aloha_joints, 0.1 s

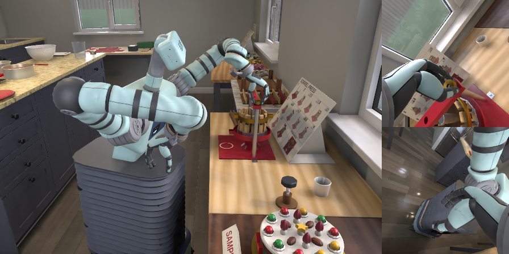R joints 35 130 -14 116 -82 136 -14, 319 -379 199, 0 0 -100, -97 26 0, 44, tips 13 11 105, 20 67 106, 6 68 106. L joints 141 69 -89 117 -124 101 -127, 526 120 257, 0 1 -100, -99 -12 0, 16, tips 21 -22 104, 21 -52 106, 4 -50 104. Torso joints 103. Base. Camera 653 -1048 629, -31 87 -39, 94 33 -2
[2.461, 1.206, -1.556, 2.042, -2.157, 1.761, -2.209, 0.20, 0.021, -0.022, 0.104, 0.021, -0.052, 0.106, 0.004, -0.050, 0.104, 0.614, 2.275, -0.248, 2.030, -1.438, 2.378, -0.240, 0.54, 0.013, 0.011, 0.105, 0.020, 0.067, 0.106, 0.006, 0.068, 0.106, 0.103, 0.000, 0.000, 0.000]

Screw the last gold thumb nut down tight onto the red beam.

[2.460, 1.209, -1.554, 2.043, -2.152, 1.760, -2.213, 0.00, 0.008, -0.047, 0.094, 0.017, -0.035, 0.099, 0.004, -0.040, 0.099, 0.615, 2.275, -0.247, 2.032, -1.437, 2.378, -0.238, 0.54, 0.013, 0.011, 0.105, 0.020, 0.067, 0.106, 0.006, 0.068, 0.106, 0.104, 0.000, 0.000, 0.000]
